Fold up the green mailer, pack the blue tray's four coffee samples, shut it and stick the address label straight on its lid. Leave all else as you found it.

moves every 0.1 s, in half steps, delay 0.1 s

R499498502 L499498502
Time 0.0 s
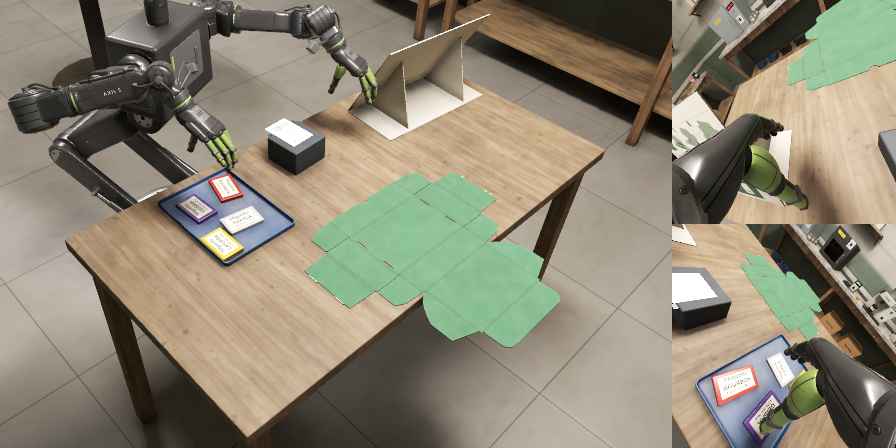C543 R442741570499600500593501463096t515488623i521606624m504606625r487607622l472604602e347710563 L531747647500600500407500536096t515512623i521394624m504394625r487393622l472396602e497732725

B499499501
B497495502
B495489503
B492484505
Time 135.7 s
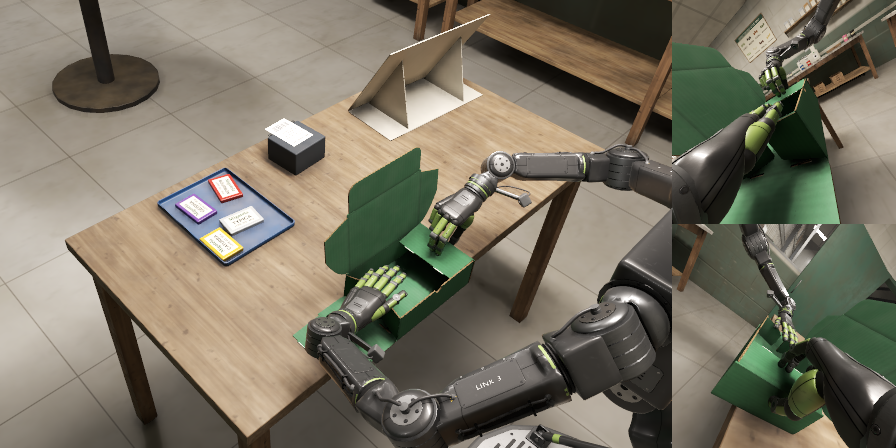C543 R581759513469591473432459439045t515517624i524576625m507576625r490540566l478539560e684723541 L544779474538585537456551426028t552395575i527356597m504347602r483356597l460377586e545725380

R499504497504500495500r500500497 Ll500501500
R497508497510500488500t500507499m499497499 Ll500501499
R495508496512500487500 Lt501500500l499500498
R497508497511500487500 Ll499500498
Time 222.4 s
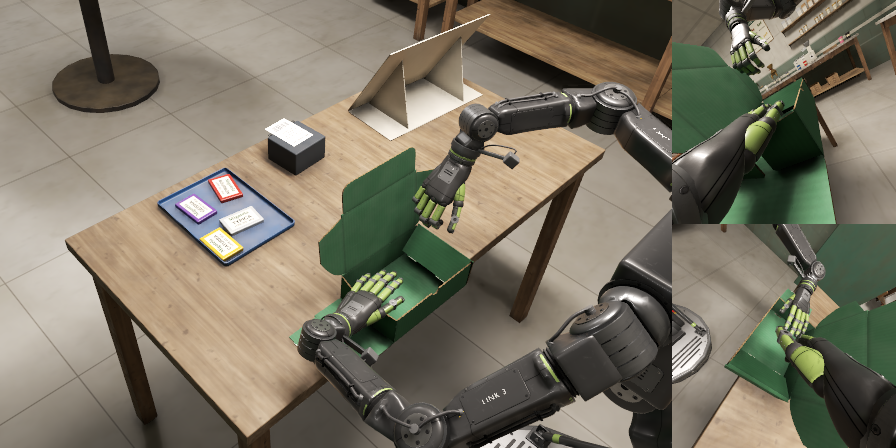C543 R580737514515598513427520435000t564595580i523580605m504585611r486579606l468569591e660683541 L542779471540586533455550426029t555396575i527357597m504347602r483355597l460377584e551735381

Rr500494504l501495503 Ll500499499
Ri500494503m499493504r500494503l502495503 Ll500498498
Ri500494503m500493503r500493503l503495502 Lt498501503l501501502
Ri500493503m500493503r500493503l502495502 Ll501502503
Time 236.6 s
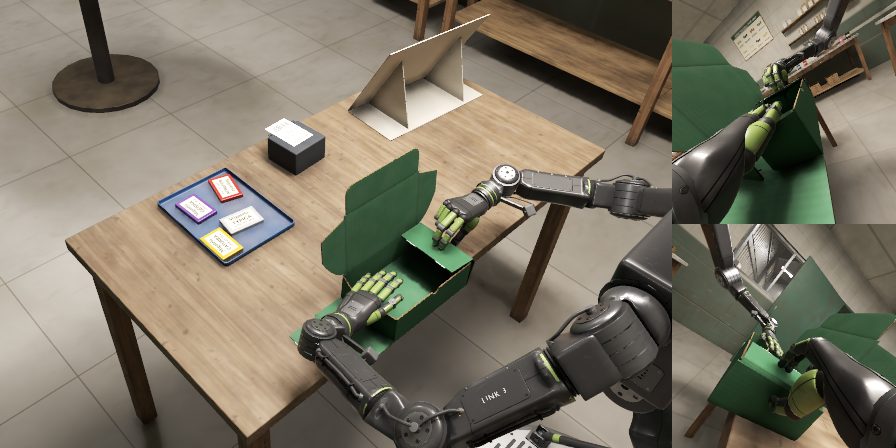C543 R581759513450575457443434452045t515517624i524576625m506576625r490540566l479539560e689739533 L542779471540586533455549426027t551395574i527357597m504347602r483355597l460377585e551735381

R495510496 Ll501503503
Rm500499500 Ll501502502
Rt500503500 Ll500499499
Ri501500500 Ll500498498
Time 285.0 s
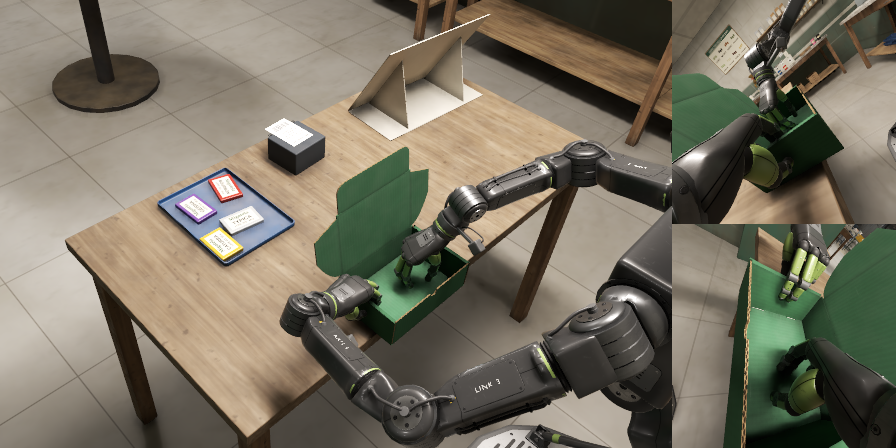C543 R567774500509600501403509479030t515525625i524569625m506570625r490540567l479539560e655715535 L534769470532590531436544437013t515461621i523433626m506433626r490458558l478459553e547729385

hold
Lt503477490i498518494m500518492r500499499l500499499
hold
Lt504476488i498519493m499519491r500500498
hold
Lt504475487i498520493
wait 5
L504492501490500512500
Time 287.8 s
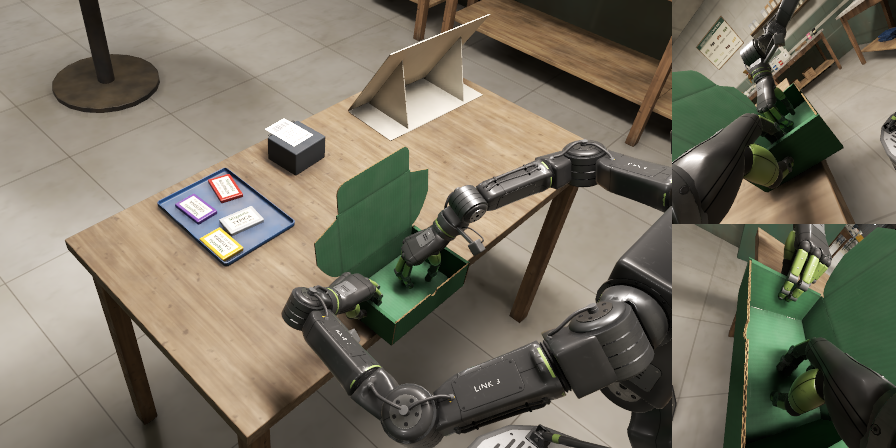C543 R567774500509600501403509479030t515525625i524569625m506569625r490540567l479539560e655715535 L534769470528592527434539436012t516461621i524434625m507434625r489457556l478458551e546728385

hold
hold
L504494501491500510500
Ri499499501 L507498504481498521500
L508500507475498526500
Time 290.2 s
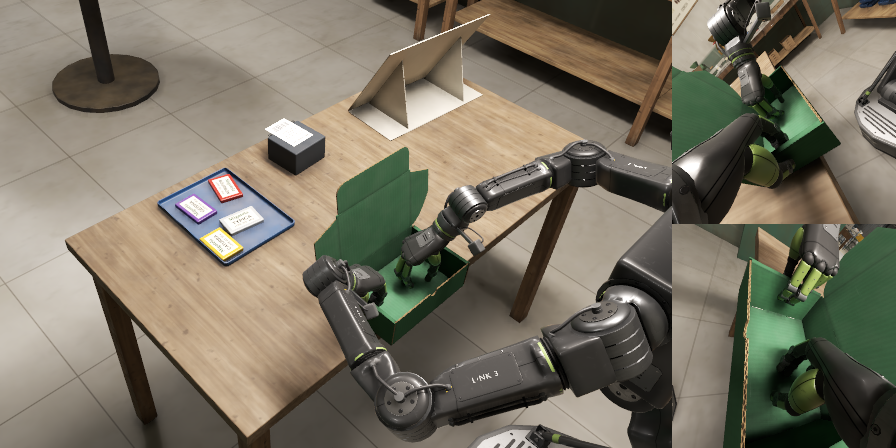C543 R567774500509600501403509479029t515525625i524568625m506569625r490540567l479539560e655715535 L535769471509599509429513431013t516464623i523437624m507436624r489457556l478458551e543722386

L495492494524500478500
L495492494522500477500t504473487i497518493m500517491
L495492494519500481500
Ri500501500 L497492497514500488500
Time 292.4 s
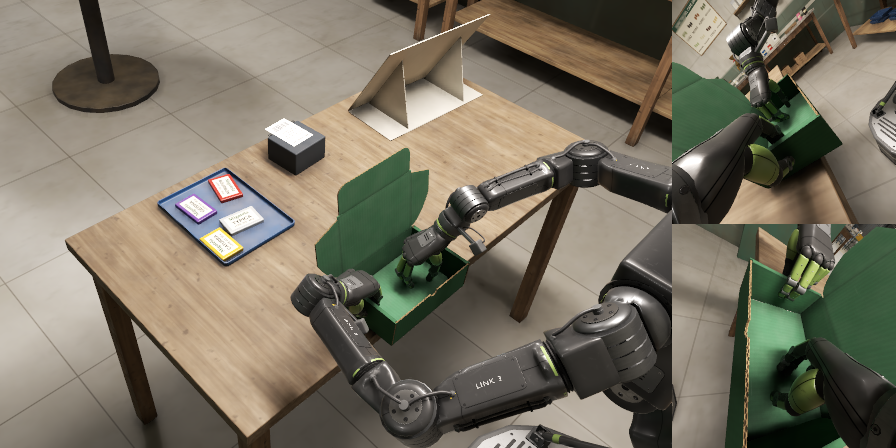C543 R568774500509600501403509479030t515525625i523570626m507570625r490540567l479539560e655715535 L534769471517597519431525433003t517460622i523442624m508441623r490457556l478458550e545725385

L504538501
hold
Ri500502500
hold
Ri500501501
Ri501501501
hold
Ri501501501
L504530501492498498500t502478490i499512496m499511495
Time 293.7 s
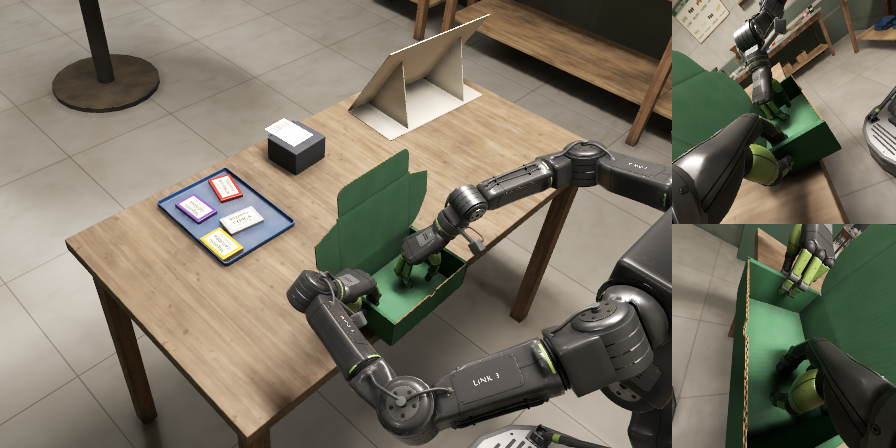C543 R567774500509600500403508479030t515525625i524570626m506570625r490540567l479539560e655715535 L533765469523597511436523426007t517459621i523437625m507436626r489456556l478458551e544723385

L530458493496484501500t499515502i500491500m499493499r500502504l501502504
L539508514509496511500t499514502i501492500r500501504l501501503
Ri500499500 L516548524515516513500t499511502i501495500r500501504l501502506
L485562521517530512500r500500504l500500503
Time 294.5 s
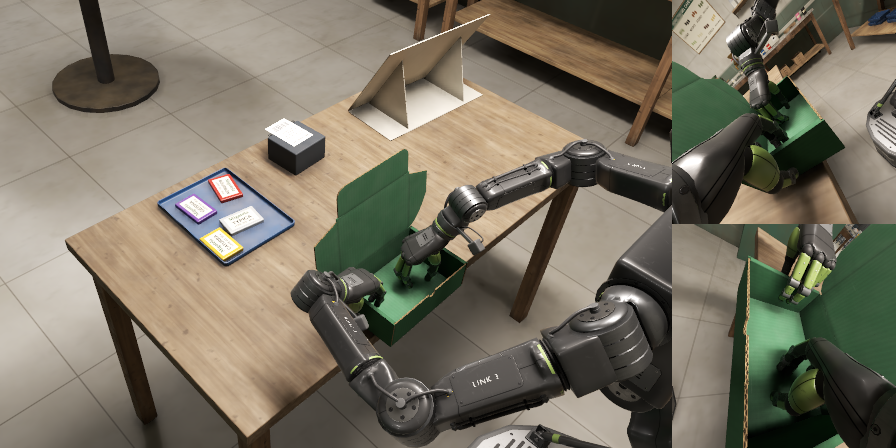C543 R567774500509600501403509479030t515525625i524570625m506570625r490540567l479539560e656714535 L534768471518597517430524432034t515478624i524429625m506428625r490460564l478460557e544724385

L499468502526500512500l501500501
L492440504550500522500l501500501
Ri499498500 L486422498560494521500e520506431
L481418494560486508500l500500501
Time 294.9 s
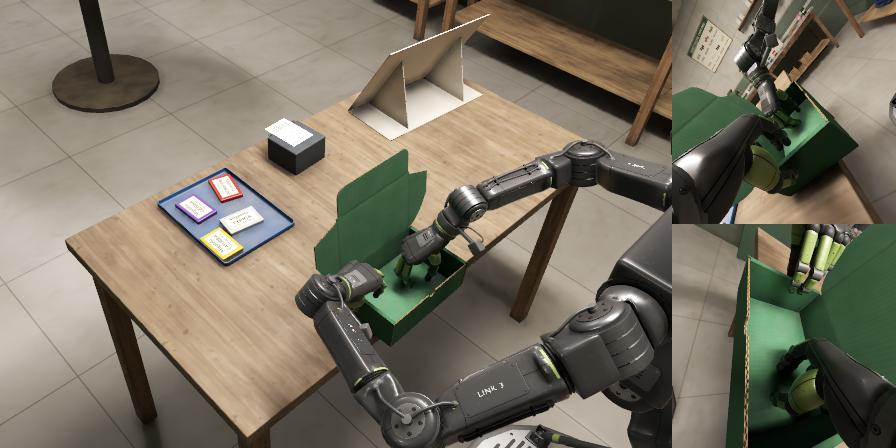C543 R567774500509600501403508479031t515525625i524570625m506570625r490540567l479539560e656714535 L533760472508592539428532439034t515478624i524429625m506428625r490460566l479461559e545723378

L476416490555476492500
Ri500497500 L471416491547470477500
L472424495537464463500
L475434499525462453500
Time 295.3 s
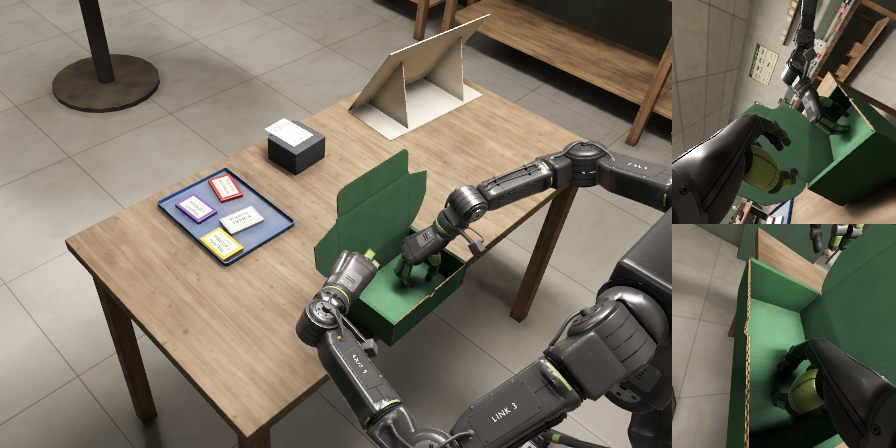C543 R567774500509600501403508479030t515525625i523570626m506570625r490540567l479539560e656715535 L527741471503570571444560443034t515478624i524429625m506428625r490460566l479461559e550725365

L480442502516462448500
L483448507509462444500
L486458510503462442500
Ri500497499 L488464513501464444500
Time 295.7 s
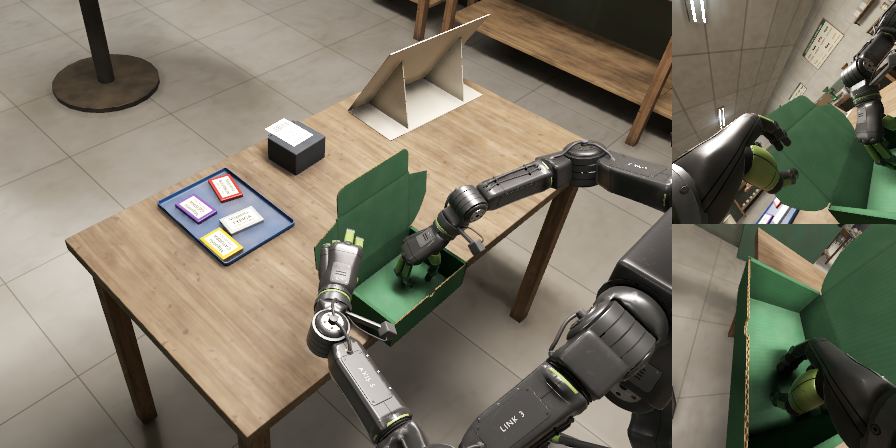C543 R567774500508600501403508479030t515525625i524570626m506570625r490540567l479539560e656715535 L522729473506560579489580440034t515478624i524429625m506428625r490460566l479461559e554725359

L491470514499466443500
L495474515500468441500
Ri500497500 L497478516499470443500
L495480517500472446500
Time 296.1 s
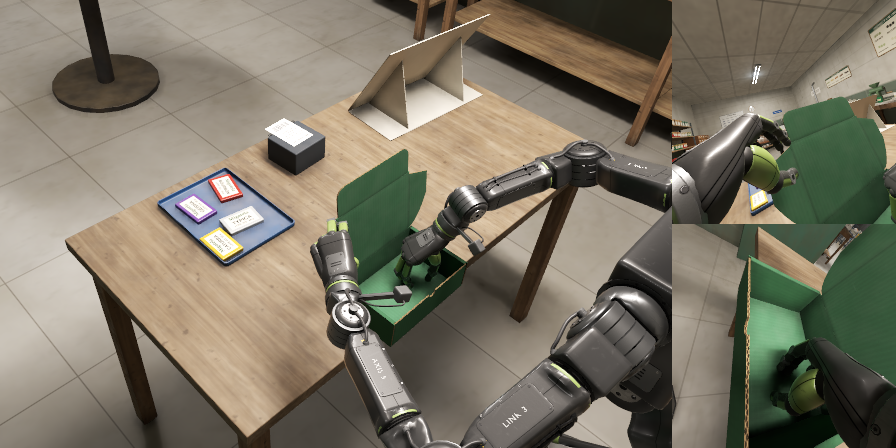C543 R567774500509600501403509479030t515525625i524569625m506570625r490540567l479539560e656715535 L520724476512557581538573443034t515478624i524429625m506428625r490460566l479461559e552716354

L493482515499474449500
L494486513500478454500
Rm500499500 L494488513502480454500
L493490515502484446500
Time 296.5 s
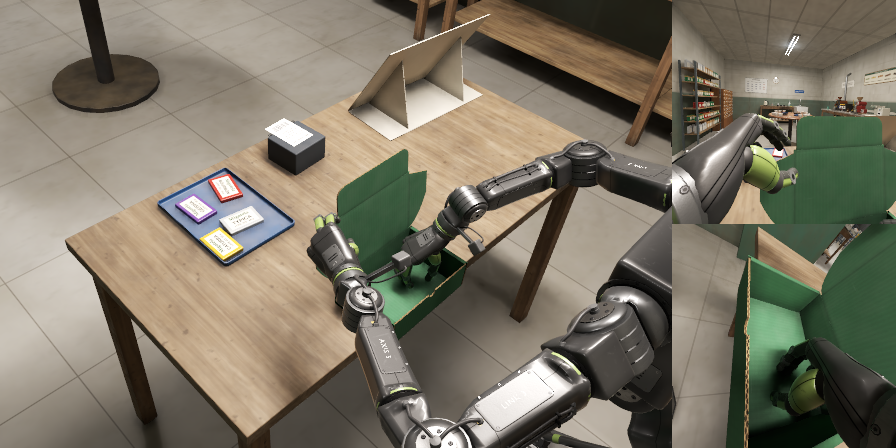C543 R567774500509600501403509479030t515525625i524569625m506570625r490540567l479539560e656715535 L518720479517552584571552453034t515478624i524429625m506428625r490460566l479461559e548703355

L490488518502490440500
Ri500498500 L488488517505502445500
Rm500501500 L491490516508512454500
L489492513509518459500
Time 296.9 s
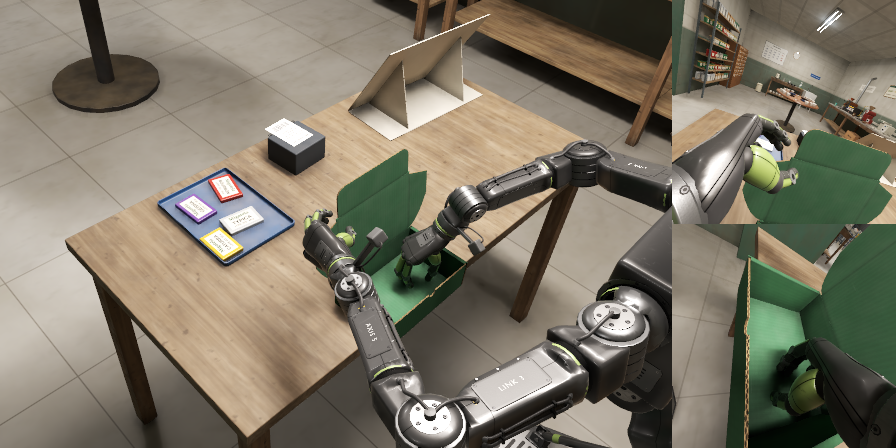C543 R567774500509600501403509479029t515525625i524569625m506569625r490540567l479539560e656715535 L516717483533539586588521457034t515478624i524429625m506428625r490460566l479461559e544694359

L484492512511528459500
Ri499499500 L479492512510538461500
L479496512509546465500
L484496512508552467500
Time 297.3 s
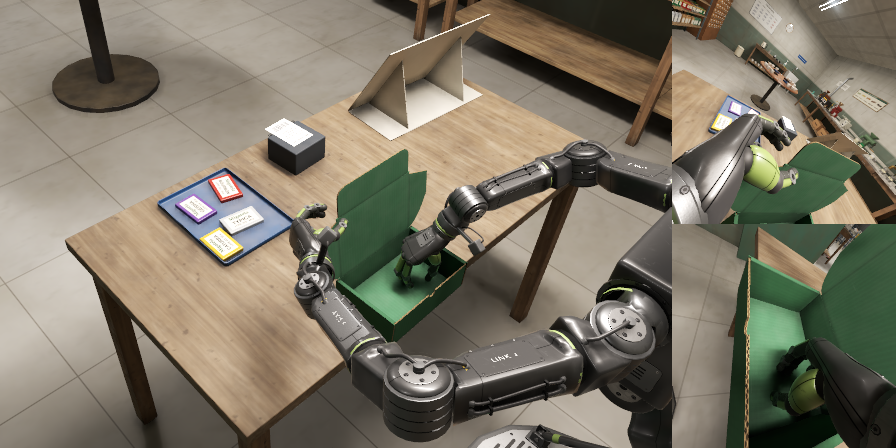C543 R567774500509600501403509479030t515525625i524569625m506570625r490540567l479539560e656715535 L513715485561519577579499438034t515478624i524429625m506428625r490460566l479461559e540686369

L487498508506548473500
L489496507507540479500
L492496506506536481500
L496496505505528485500
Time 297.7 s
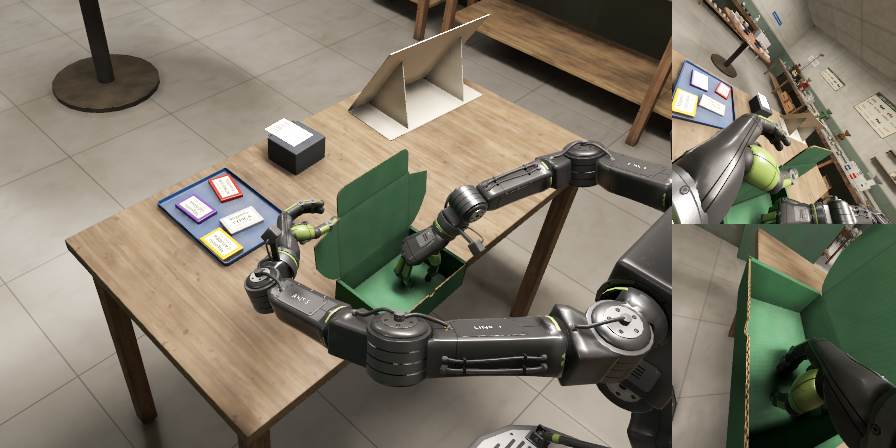C543 R567774500509600501403509479030t515525625i523569625m506570625r490540567l479539560e656715535 L510714486585501553553489416034t515478624i524429625m506428625r490460566l479461559e536688390

L501498503502516492500
Ri500500501
hold
hold
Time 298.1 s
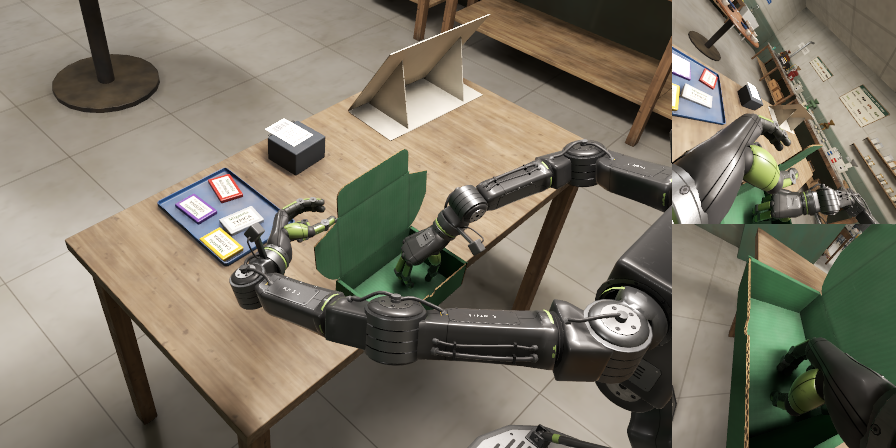C543 R567774500509600500403509479030t515525625i523569625m506570625r490540567l479539560e656715535 L510714487590496544543488411034t515478624i524429625m506428625r490460566l479461559e536693401

Ri501500500
L504498501t500495500i500504500m500504500
L515496511
L527496521t500495500i500504500m500504500
Ri500501500 L534496525t500495500i500504500m500504500
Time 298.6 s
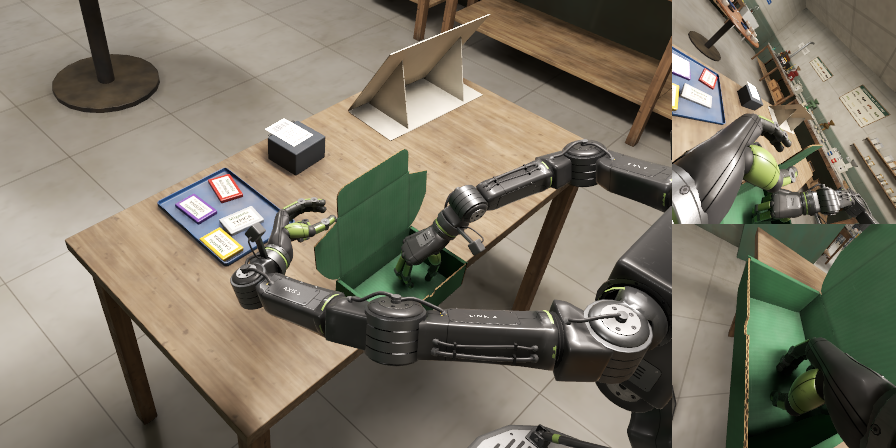C543 R567774500509600501403509479030t515525625i524569625m506570625r490540567l479539560e656715535 L511714487590496544543488411028t515474625i524432625m506431625r490460566l479461559e536693401

L535496528t500495500i500504500m500504500
L535496528t500496500i500504500m500504500
L534498525498500499500t500495500i500504500m500504500
L522498515t500495500i500504500m500504500
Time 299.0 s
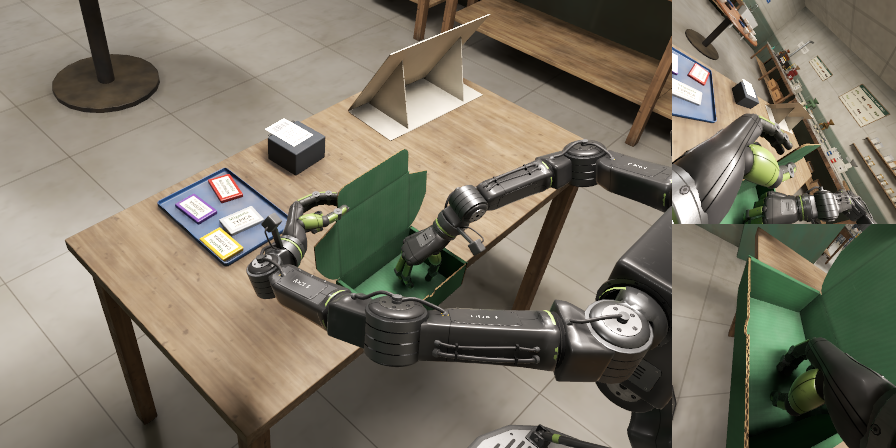C543 R567774500509600501403509479030t515525625i524569625m506570625r490540567l479539560e656715535 L517714493590496544543488411017t515469625i524436625m506436625r490460566l479461559e536691400

Lt500495500i500504500m500504500
Lt500495500i500504500m500504500
Lt500495500i500505500m500504500
Lt500495500i500505500m500504500
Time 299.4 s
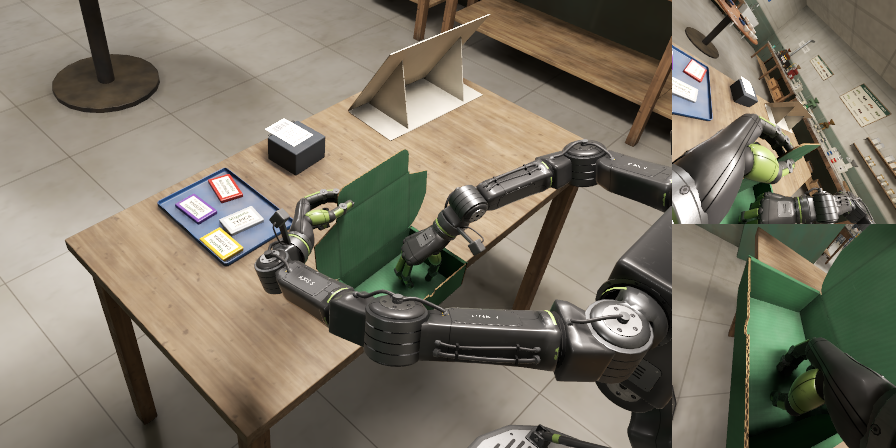C543 R567774500509600501403509479030t515525625i524569625m506570625r490540567l479539560e656715535 L520714495590496544543487411007t515463625i524441625m506441625r490460566l479461559e536690399

L504496499503500503500t500495500i500505500m500504500
L508496494521498521500t500498499i500501499m501500500
L514494490540498540500t502485494i498507497m500505497r500500499l500500499
Ri499501501 L519494485550500549500t503471486i496514494m499511494r500500497l500500497
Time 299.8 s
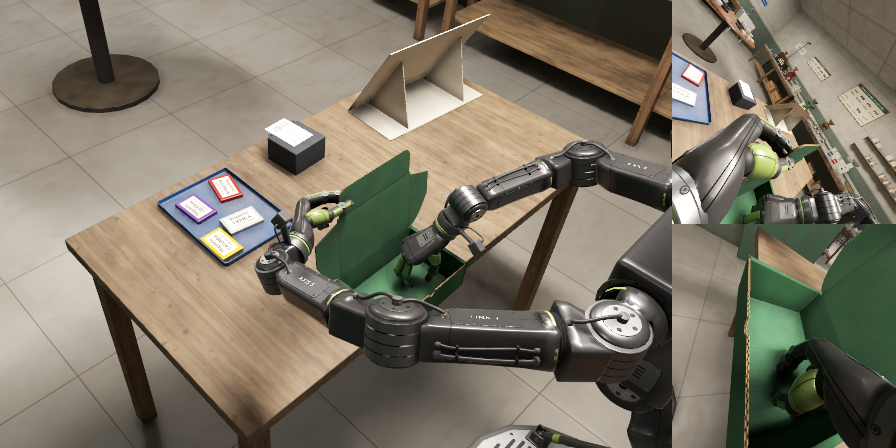C543 R567774500509600501403509479030t515525625i524569625m506570625r490540567l479539560e656715535 L520714495590499544544495410002t515461625i524444626m506444625r490460566l479461559e536691398

L520496483553500552500t505462478i495521490m498516490l501500497
L518498483553500552500t504463479m499514492r500500497e501524503
L518500483555500553500r500500497l501499498e501522511
L518502483555500553500t501463479i494522489m499511494l500500498
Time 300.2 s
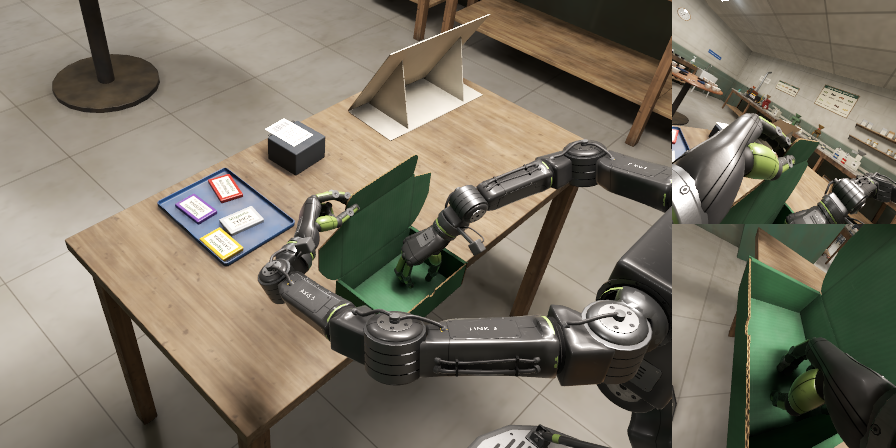C543 R567774500509600501403509479030t515525625i523569626m506570625r490540567l479539560e656715535 L524714492587515547537544418000t518459624i525443626m506448623r491460563l479461557e536697396

Ri501501500 L520506483555502553500t499463479i494524489m501506497r500500497l500500498
L519510481552502554500m501503498r500500497l500500498
L521514481552502554500
L520522483552502556500t495465480i494528487m500503499r499499498l500499498
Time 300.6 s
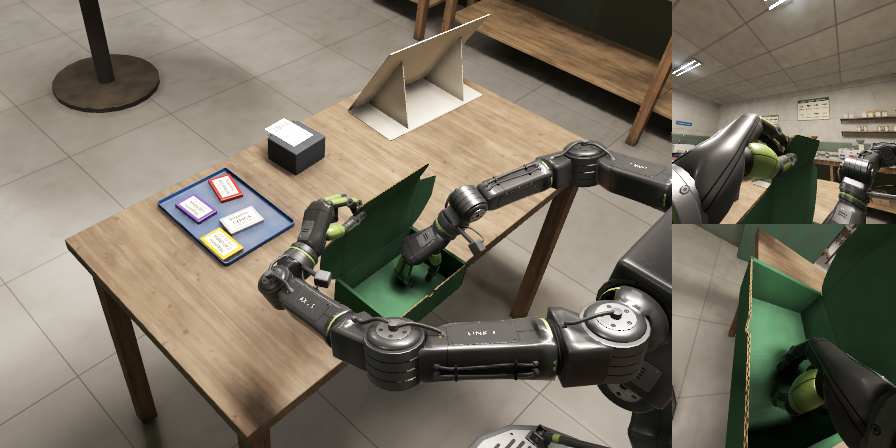C543 R567774500509600501403509479030t515525625i524570625m506570625r490540567l479539560e656715535 L527715488578526556512583445000t522457624i524440627m506452621r491460559l479460554e537701396

L517528485552502556500t494466480l500499498
Ri500499500 L517534486550502555500
L516536488550502555500t492467480r500499499l500499499
L513538492550502555500m500507497
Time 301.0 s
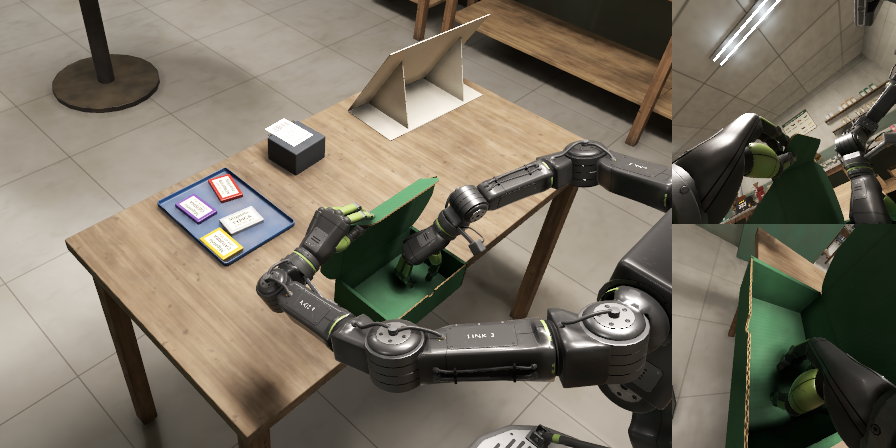C543 R567774500509600501403509479031t515525625i524570625m506570625r490540567l479539560e655715535 L530719485567529568477596482000t522456624i525440627m506449622r490459557l478459552e537706399

L510536495550502555500t493467481m499510495r500498499e506508535
Ri500499501 L508534496550500555500e504504533
L505530497546500552500i494524488m499513493
L504520499528500536500
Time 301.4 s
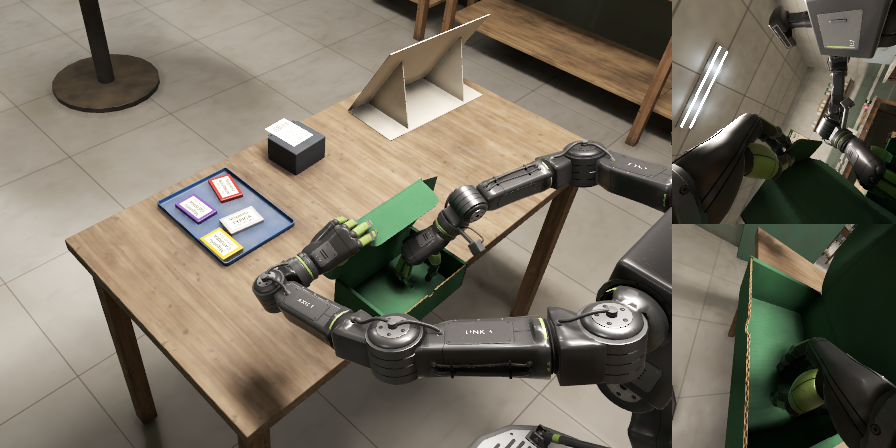C543 R567774500509600501403509479030t515525625i524569625m506570625r490540567l479539560e655715535 L531725484556524579442579518000t517457624i525442626m505446624r490458556l478458551e539709405

L502512501510500516500
L502506501
hold
hold
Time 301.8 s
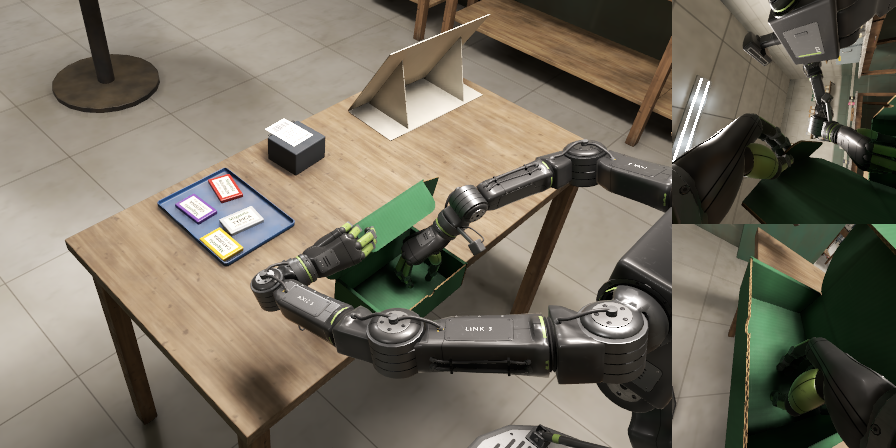C543 R567774500509600501403508479030t515525625i524569626m506570625r490540567l479539560e655714535 L531727484554519582431567529000t516457624i523443626m506445624r490457556l478458551e539709407

hold
hold
Ri500500499 L501496503472500481500t498481491i498513495m500508496
L501488503449502461500t500498500i500501500m500501500
L501484503442504452500t500502500i500498500m500498500
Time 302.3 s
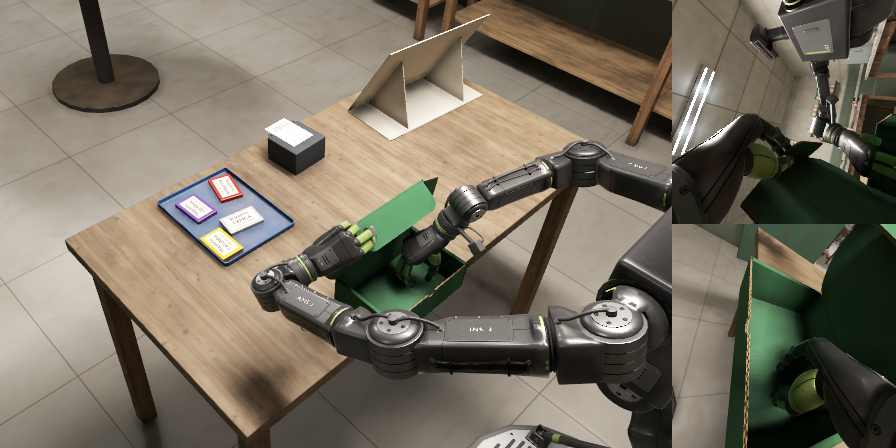C543 R567774500509600501403509479030t515525625i524569625m506570625r490540567l479539560e655715535 L531726484556523579439576521000t515457624i523443626m506444624r490457556l478458551e539709407

L499482502442502450500t500504500i500496500m500496500
L497480501443500449500t500512499i500492499m500491500r500501502l500501501
Ri500500501 L496480499443500449500t500517500i500486499m500484500r500501504l501502503e491482470
L491480495443502449500i500487498m500484500l501503504
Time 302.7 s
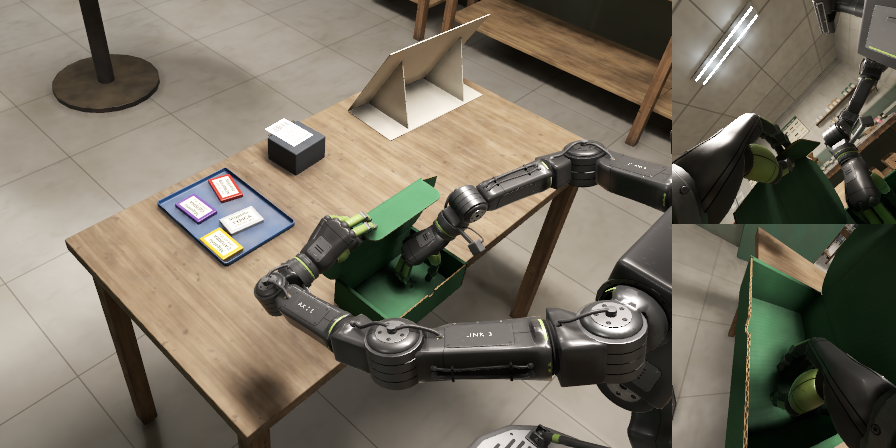C543 R567774500509600501403509479030t515525625i524569625m506570625r490540567l479539560e655715535 L531723483568531567472595485014t516465624i523434626m506437625r490458557l478459552e538708401

Rm500500501 L484478491447500450500i500491498m500495500r500501506l501501505
L472482483456500459500i501500500m500503500
L461484471466500468500i500506501r500501505l500500503
L454490460477500480500r500500502
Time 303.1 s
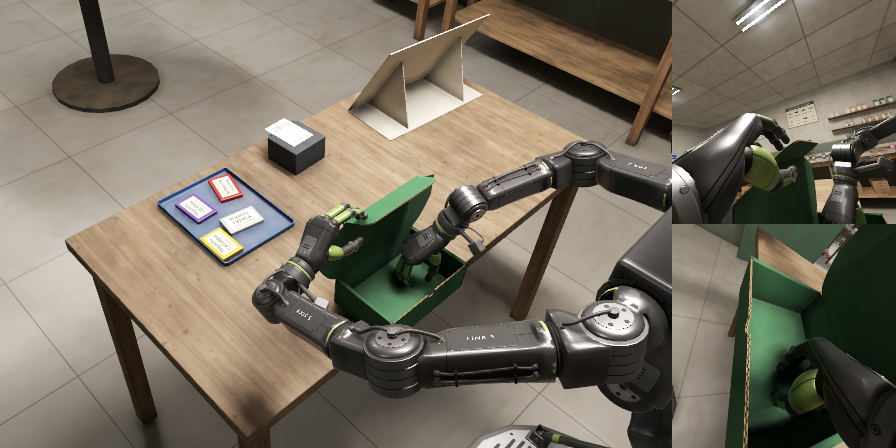C543 R567774500509600501403509479030t515525625i524569625m506570626r490540567l479539560e656715535 L527719481577529556500589454034t516476624i524424624m506428625r490459563l479461557e537704395

L452492458487500489500r500500502l500500502
Rm500500499 L471496472495500496500
hold
L504498499500500500500
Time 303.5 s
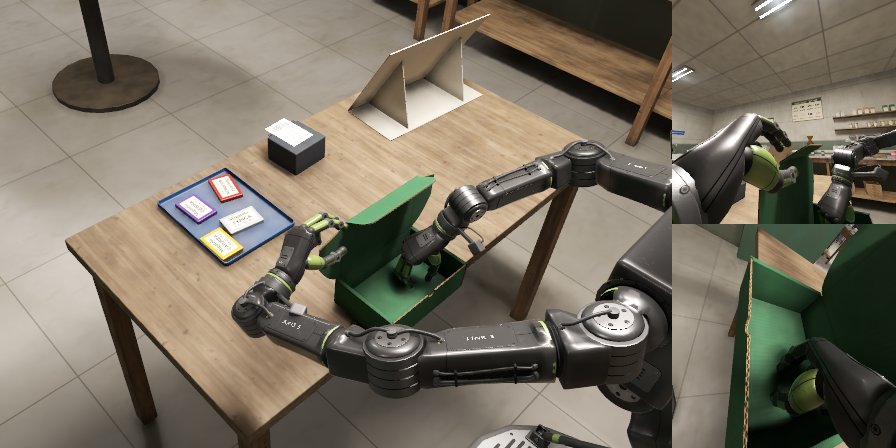C543 R567774500509600501403509479030t515525625i524569625m506569625r490540567l479539560e656715535 L517718473580527553509582444030t515476624i523430625m506430625r490460566l479461559e537703395

Ri501500500
R508508502m500500501 L503500497499500504500
R506500502 L503520482490504520500
R506492500 L505542464478508535500
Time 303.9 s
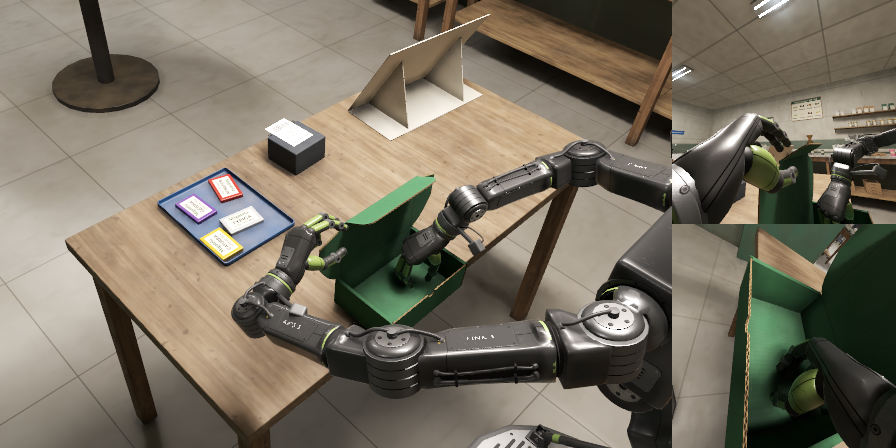C543 R567774501509600501403509479030t515525625i524570625m506570625r490540567l479539560e656715535 L518719472580530553507582443030t515476624i523430625m506430625r490460566l479461559e537703395

R504484499 L506550454474508544500
R503474499i499500500 L509552452473508546500
R501454498e494470506 L508554454472510548500
R499434497 L508556461473510546500e499466477
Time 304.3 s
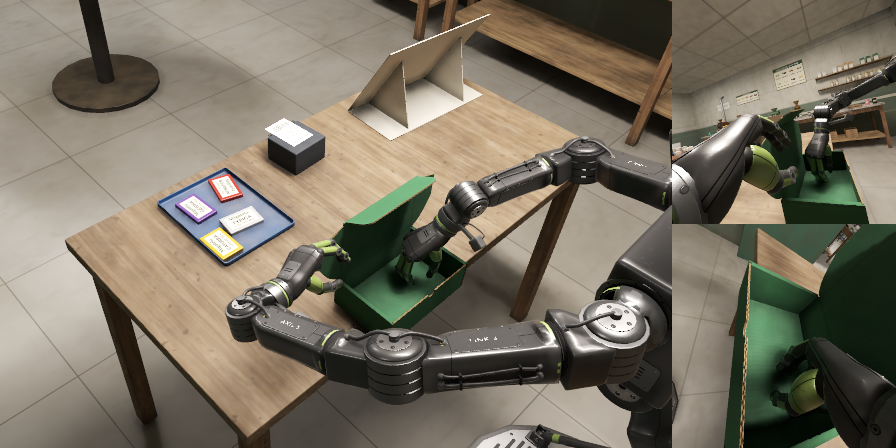C543 R568770500510599501403510479030t515525625i524569625m506569626r490540567l479539560e655713535 L518732462568563539479567428030t515476624i523431625m506430625r490460566l479461559e536698389

R498422499 L509562471483508541500
R504422501499498502500 L512570483498508533500
R521438519495490509500 L514582496516508524500
R540460540490478518500 L514588509529508515500
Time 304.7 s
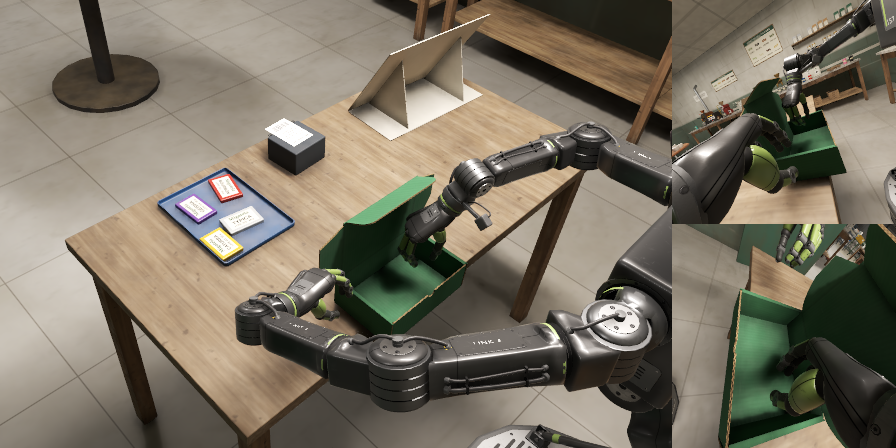C543 R568754501508600501403508478030t515525625i524569625m506569626r490540567l479539560e655704537 L518748456549582529457552426030t515476624i523431625m506430625r490460566l479461559e537694384

R561482561486468525500 L515592517534506513500
R571496573484460531500 L519590521532506512500
R576504578483458534500 L526572525522504509500
R571508575483460534500 L530548526509502505500
